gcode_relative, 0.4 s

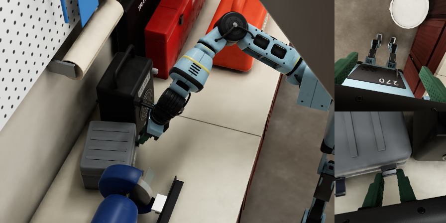R 316 -762 104, 11 -46 -88, -97 -24 0, 24. L 299 -12 369, 0 0 -100, 0 -100 0, 110. Camera 1367 -293 1533, -62 -22 -75, -33 94 -1

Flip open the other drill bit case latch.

T1 G91 G1 X-4.9 Y17.0 Z-28.2 A0.0 B0.0 C0.0 S19.8
